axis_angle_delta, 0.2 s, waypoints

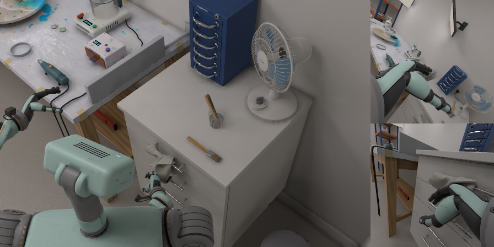R 464 -54 744, 40 52 -76, 91 -30 27, 42, tips 13 11 104, 18 65 105, 4 67 105. L 437 158 1282, 27 -95 -14, -96 -28 6, 81, tips 13 10 103, 18 -89 104, 3 -89 105. Camera -410 -234 2151, 64 0 -76, -3 -100 -3

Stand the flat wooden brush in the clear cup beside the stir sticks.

right position: -0.9 0.9 1.4; rotation: 0.22 -0.12 0.97 0.1; gripper: 4.1; thumb: 0.0 0.0 0.0; index: 0.0 0.1 0.0; middle: 0.0 -0.1 0.0
left position: 0.0 0.0 0.0
